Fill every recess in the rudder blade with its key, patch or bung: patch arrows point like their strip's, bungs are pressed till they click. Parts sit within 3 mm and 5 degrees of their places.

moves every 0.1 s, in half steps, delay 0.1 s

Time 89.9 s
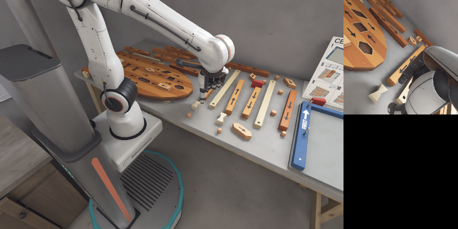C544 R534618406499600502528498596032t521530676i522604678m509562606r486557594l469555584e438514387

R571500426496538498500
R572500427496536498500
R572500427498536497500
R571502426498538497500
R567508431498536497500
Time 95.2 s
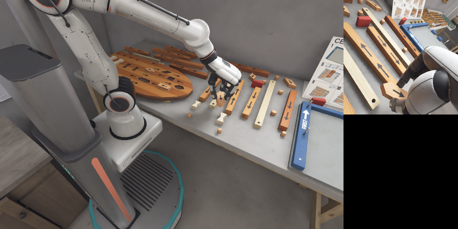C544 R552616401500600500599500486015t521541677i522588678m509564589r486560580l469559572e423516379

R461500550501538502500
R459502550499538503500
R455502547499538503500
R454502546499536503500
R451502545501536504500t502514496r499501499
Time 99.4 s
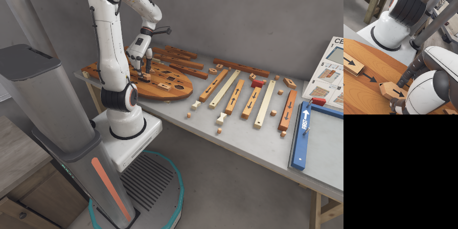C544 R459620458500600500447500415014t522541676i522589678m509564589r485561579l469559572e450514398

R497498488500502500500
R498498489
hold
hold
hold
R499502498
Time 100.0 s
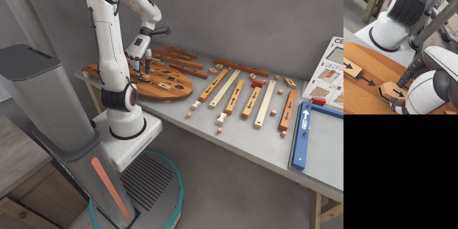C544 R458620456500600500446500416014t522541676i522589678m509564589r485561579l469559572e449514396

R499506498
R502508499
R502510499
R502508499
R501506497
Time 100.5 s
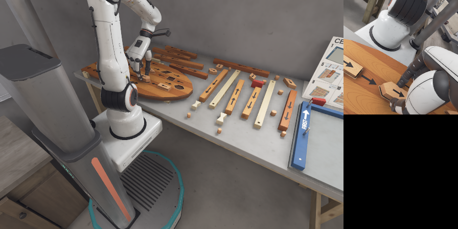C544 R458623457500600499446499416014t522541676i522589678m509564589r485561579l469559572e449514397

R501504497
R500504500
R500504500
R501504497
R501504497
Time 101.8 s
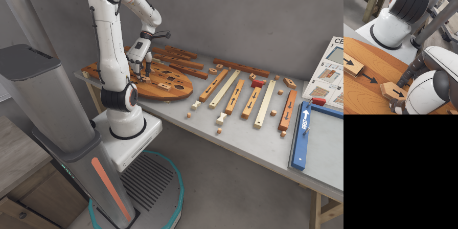C544 R458625457500600499446500416016t522539676i522589678m509564589r485561579l469559572e450514398

Rt500498500i500503500
R501492497t500493500i499510500m500497504r500498505l501498504
R501480497t500495500i499511500m500499505l500498504
R503468498t500498500i500506500m500499511r501496506l501497508
R509464496500496500500i499500500m500499510r500499507l500499505
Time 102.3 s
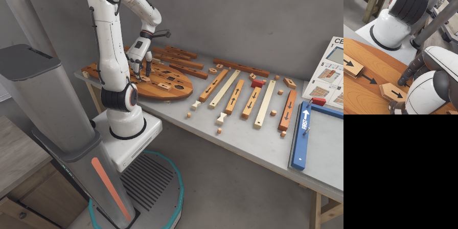C544 R458623456500600499446500416026t522533676i521599678m509562593r485559584l469558575e449514397

R530476487500488500500i500498500m500500508r500499506l501500504
R550492478500480500500r500501505l501500502
R572500468500472500500m499500503r500500503l501500502
R590500461499464498500r500500503l500500502
R594500456498462497500m500500502l500500502
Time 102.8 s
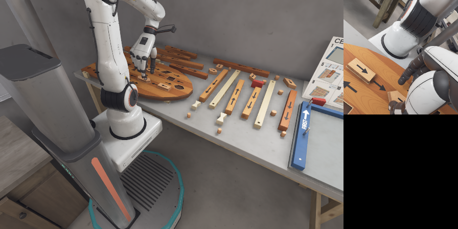C544 R466618453499600501455500411026t522534676i521600678m509562603r486557592l470556582e449514393

R594500453498462497500
R592500455498462497500l501499501
R591500453498460497500
R587500451497462495500
R586500449497462495500
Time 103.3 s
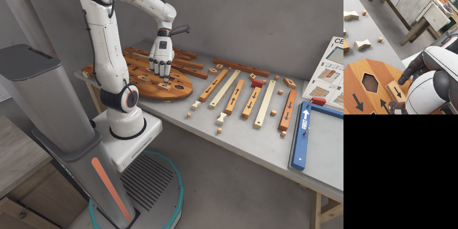C544 R493618440498600501493501400026t522534676i522600678m509562605r486557594l470555584e448513388

R585500447498462497500
R583498444499460496500
R576498444498460494500
R573500441497462495500
R572500439498462497500
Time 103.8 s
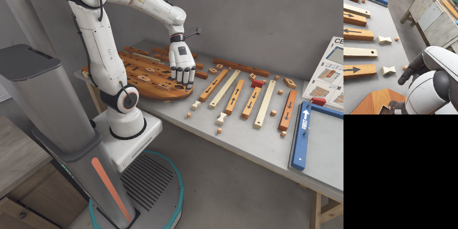C544 R516618425498600501529501404026t522534676i522600678m509562605r486557594l470555584e442513380

R570498439499462496500
R565498435498462494500
R562498434497462495500
R561498433497462495500
R560498431498462494500
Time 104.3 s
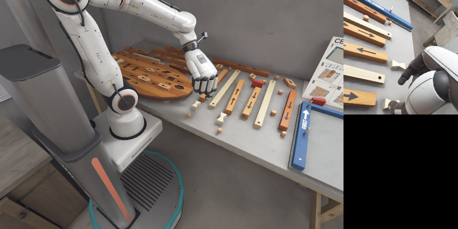C544 R534618408498600501562502421026t522534676i522600678m509562605r486557594l470555584e432515375

R557502430499462496500
R553508433498464494500
R546518443498470494500
R535526455498478494500
R520524472498486494500
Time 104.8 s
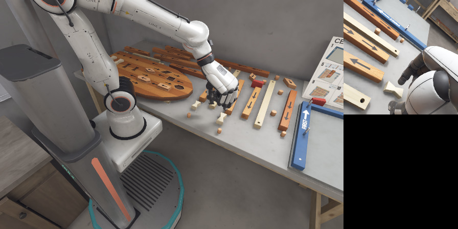C544 R548619391498600501583502445026t522534676i522600678m509562605r486557594l470555584e427515380

R507516488498494497500
R501508497
hold
R500500500
hold
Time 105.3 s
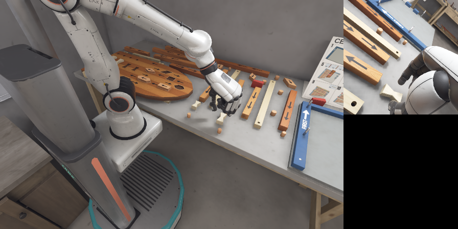C544 R552624386500600500588500452026t522534676i522600678m509562605r486557594l470555584e428515382

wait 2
R502502499t500504500i500495500
R504504499
R506504498t500504500i500495500
R505504497t499503500i499495500
R505508497t499503500i499495500
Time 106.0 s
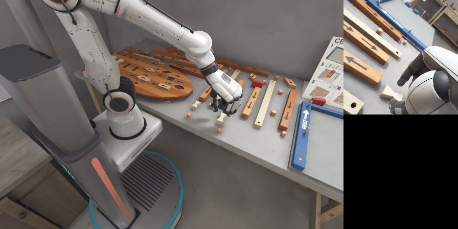C544 R553625386500600500588500452020t522538676i522595678m509562605r486557594l470555584e429515382

R505514497t499503500i500494500
R503522498t500504500i501494500
R502528499t500504500i501494500
R500526500t500504500i500494500
R500518500t500504500i500494500
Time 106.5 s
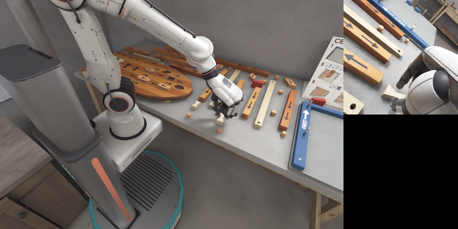C544 R554630385500600500588500452010t521543676i522587678m509562605r486557594l470555584e433514383

Rt500504500i501494500
Rt500504500i501493499
Rt500499500i500497499
Rt501504499i501494498m500500499r500500499l500500499
Rt501510497i502491497m500500495r500500496l501501497
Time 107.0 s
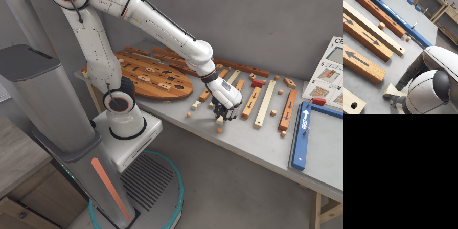C544 R554632385500600500588500452004t521546677i523580679m509562605r486557594l470555584e435514383

Rt501514496i502489496l501501496
Rm500500495r500500496l501501496
Ri501488496m500500495r500500496l501501496
R500494500t502513497i502487496r500500496
R500486500m500500496r500501496l500501497
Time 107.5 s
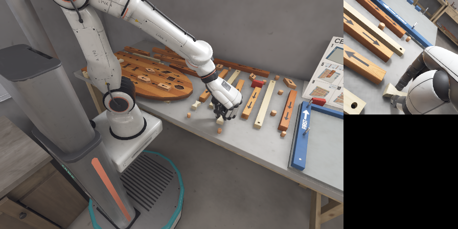C544 R554632385500600500588500452001t521548676i523579678m509562599r486557589l470557580e435514383

R498470501m500500496r500501496l500501497
R498448504t501513496m500500496r500501496l500501497
R492436517m500500496r500501496l500501497
R480440538
R464458561m500501497r499502498l500501498
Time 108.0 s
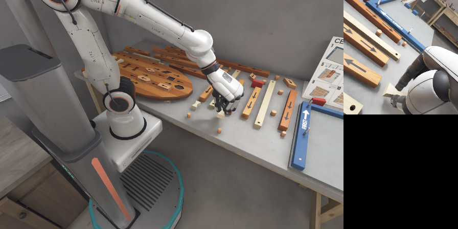C544 R553622387501600500588499452001t521548676i523579678m509562592r486558582l470558574e428515382

R452478583501502502500
R444496596501504502500
R441502598t502513496m500501499r500502499
R441502598502502503500
R440502596
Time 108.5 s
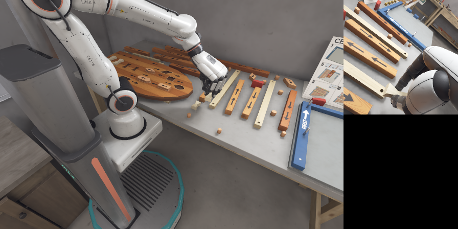C544 R540616409502600499586497450002t521548676i523579678m509564589r486560580l469559572e424517372

R438502595502502506500
R438502590502502506500
R436502587503502505500
R434502585
R432502582
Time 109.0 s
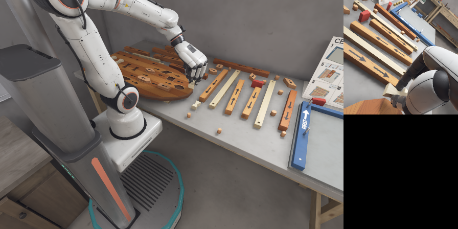C544 R523616434502600499585498447002t522548676i523579678m509564589r486561580l469559572e435515369

R429502581502502506500
R426502579
R425502575502502503500
R423502569502502503500
R421502568
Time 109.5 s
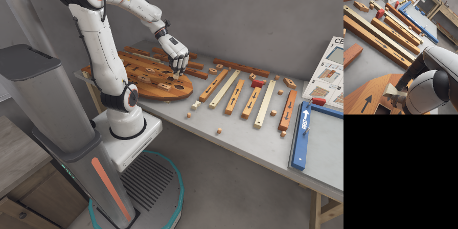C544 R504616456502600499584498446002t522548676i523579678m509564589r486561580l469559572e444513378

R418500565
R416500561502502503500
R414500558
R412502555501502504500
R411502550
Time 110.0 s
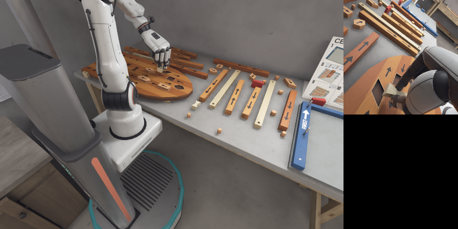C544 R481616473502600499583498444002t522548676i523579678m509564589r486561580l469559572e446513392

R410500549
R409500547502500503500
R406500544
R405500542501502504500
R403500542
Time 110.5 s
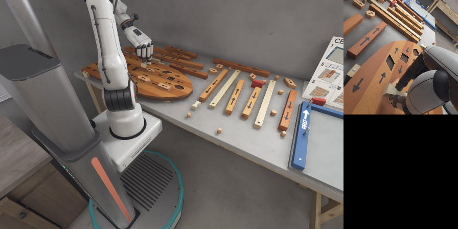C544 R456616487502600499582498443002t522548676i523579678m509564589r486561580l469559572e442516407

R403502539
R402502537502500503500
R413508532
R427516525
R449520517
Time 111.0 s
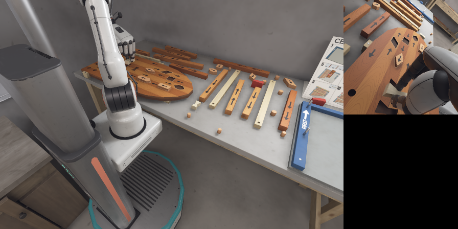C544 R433616497502600499582498442002t522548676i523579678m509564589r486561580l469559572e433522420

R475516510
R494508502
R502502499
R502500499
hold
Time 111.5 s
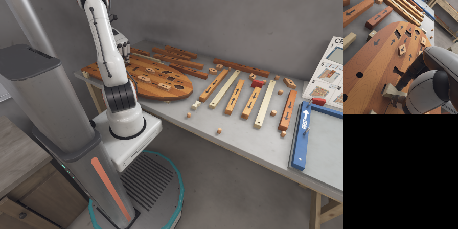C544 R423620501501600500582499442002t522548676i523579678m509564589r486561580l469559572e430524424

hold
R503500498
R507502496501502502500
R508504494
R508506494500502500500t503513496
R508508494
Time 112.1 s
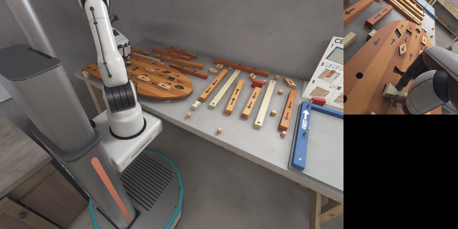C544 R424621500500600500581500442002t522548676i523579678m509564589r486561580l469559572e431524424

R507508496
R503504498
R500504500
R500504500
R501504497
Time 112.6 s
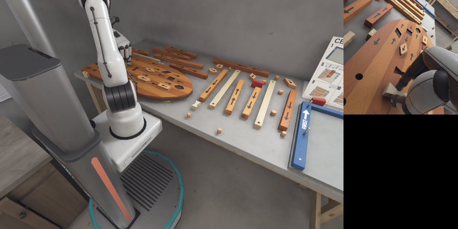C544 R425623500500600500581500441002t522548676i523579678m509564589r486561580l469559572e431524424

R501498497
hold
hold
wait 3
R502496499
R501492497
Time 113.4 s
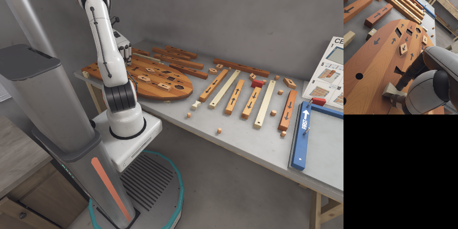C544 R425623500500600500581500441002t523549676i523579678m509564589r486561580l469559572e431524424

R501490497
R501492497500492500500
R501496494500486500500
R501500494
R501504497
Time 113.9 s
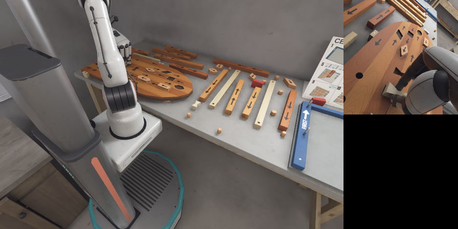C544 R425622500500600500583500444002t523549676i523579678m509564589r486561580l469559572e431523423

R502506499
R502504499
R502504499
R502504499
R501504497
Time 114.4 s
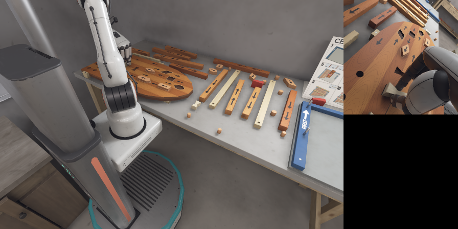C544 R425623499500600500584500446002t523549676i523579678m509564589r486561580l469559572e431523423

R501498497t501512497
hold
hold
hold
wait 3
R502494499
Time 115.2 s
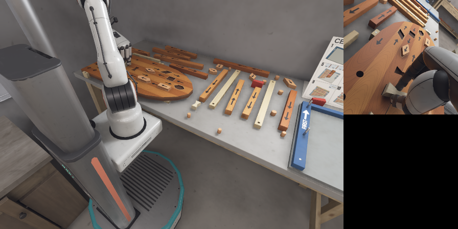C544 R425623499500600500584500446002t523548676i523579678m509564589r486561580l469559572e431523423

R502490499
R502490499
hold
R503500498
R503504498
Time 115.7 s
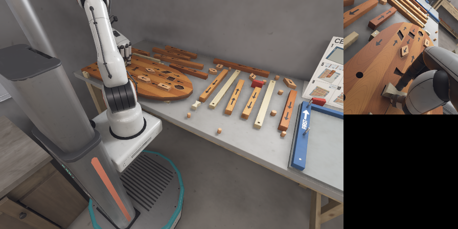C544 R425622499500600500584500446002t523548676i523579678m509564589r486561580l469559572e431523422

R502506499
hold
R501504497
R501504497
R502504499
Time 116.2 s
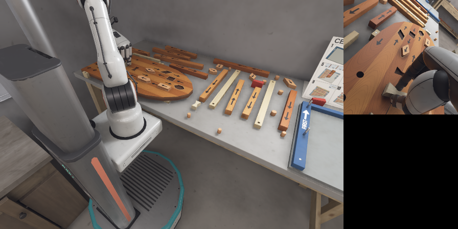C544 R425623499500600500584500446002t523548676i523579678m509564589r486561580l469559572e431523423

R502504499t500513496
hold
hold
hold
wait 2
R501496497
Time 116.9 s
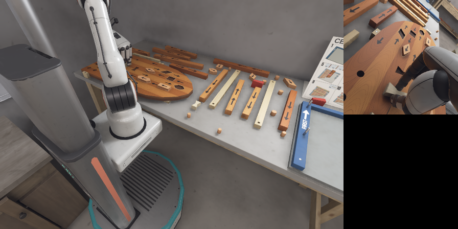C544 R425625499500600500584500446002t522548676i523579678m509564589r486561580l469559572e431523423

hold
hold
hold
R502500499t500507498i501492497
R502502499t500501500i500499500
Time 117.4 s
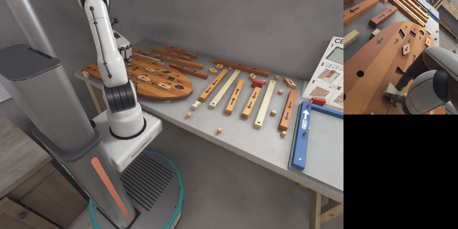C544 R425624499500600500584500446002t522549676i523579678m509564589r486561580l469559572e431523423

Rt500499500i500501500
Rt500499500i500502500
Rt500498500i500502500
R501498497t500498500i500503500
R501490497t500492500i499512500m500500503r500499502l500499502
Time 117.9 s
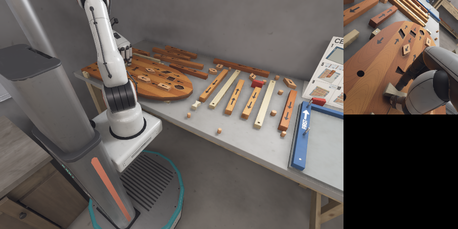C544 R425625499500600500584500446006t522546677i523581678m509564589r486561580l469559572e431523423

R501480497t499488500i498517499m500498509r500500505l501497508
R502462499t499491500i498513500m500499506r500498506l500498505
R502452499t499497500i499506500m499499509r500495507l501497505
R502460499t500501500m499501505r500496506l501498504
R502478499m499501505r500498505l501498504
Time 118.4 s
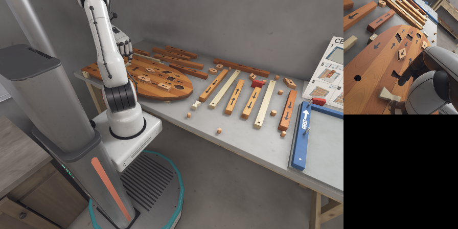C544 R425617499500600500584500446024t521535677i521598678m509563597r486558587l469556578e432522421

R501492497m500500503r500500503
Ri500499500m500500503r500500503l501500502
Rr500501502
Rm500500502r500501502l500501502
R502498499m500499502
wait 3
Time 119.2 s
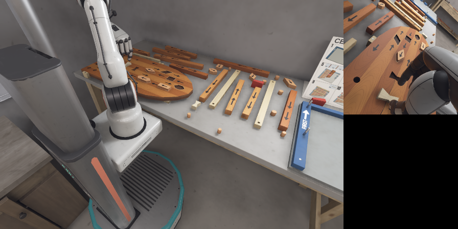C544 R425615499500600500584500446023t521536677i522598678m509562605r486557594l470555585e432522420

B500497500
B499487501
B498474502
B497461502
B497451502
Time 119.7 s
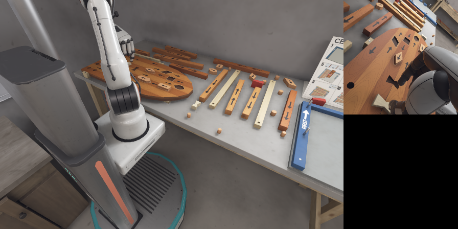C544 R429615496500600500584499446023t521536677i522598678m509562605r486557594l470555585e436522417

B496444503
B496440504
B496441504
B496442504
B496447503
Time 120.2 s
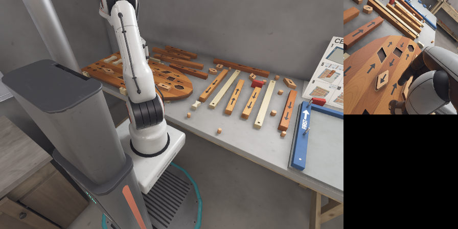C544 R454615475500600500585500447023t521536677i522598678m509562605r486557594l470555585e459522398

B497457502
B498470502
B499482501
hold
hold
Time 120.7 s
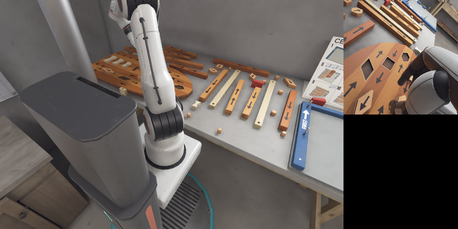C544 R467614464500600500585500448023t521536677i522598678m509562605r486557594l470555585e475522385

hold
hold
hold
R511498498t500496500i500503500
R522498500t500493500i500506500
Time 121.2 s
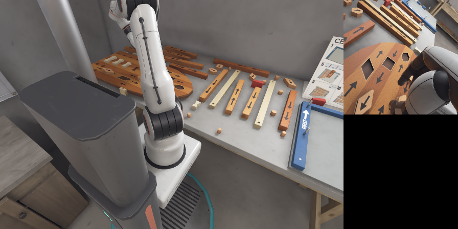C544 R467615464500600500585500448023t521536677i522598678m509562605r486557594l470555585e475522386

R549498502500502500500
R576500504
R596498505500502500500
R606498506500502500500
R609498506502504499500
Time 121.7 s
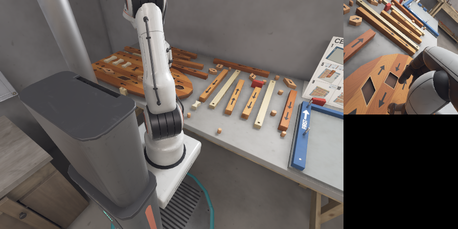C544 R486615466499600500585500447033t521529677i522604678m509562605r486557594l470555585e481520384

R610498505
R610498505501502497500
R611498507501504497500
R610498505
R610498505501502497500
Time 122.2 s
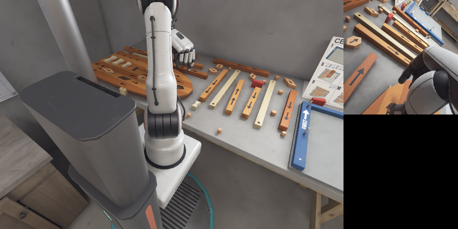C544 R516615467499600500583501444033t521529677i522604678m509562605r486557594l470555585e489519382

R611498507501502497500
R613498506501504497500
R610498505
R611498507501502497500
R611498507501504497500
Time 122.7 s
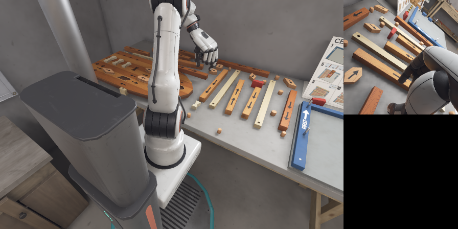C544 R543615469499600500582501442033t521529677i522604678m509562605r486557594l470555585e497521386

R611498507
R610498505502502496500
R610496505502502496500
R609496506501502497500
R610498508501504497500
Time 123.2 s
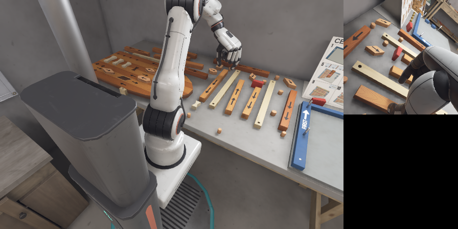C544 R576614471499600499580501440033t521529677i522604678m509562605r486557594l470555585e507526393

R610500508
R611500507502502496500
R609508506502502496500
R604520507
R590532507503502498500
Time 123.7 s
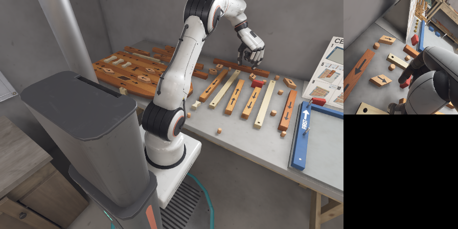C544 R606616473499600499578500438033t521529677i522604678m509562605r486557594l470555585e522536402

R570538505
R540530503501502497500
R516516502
R503504501
hold
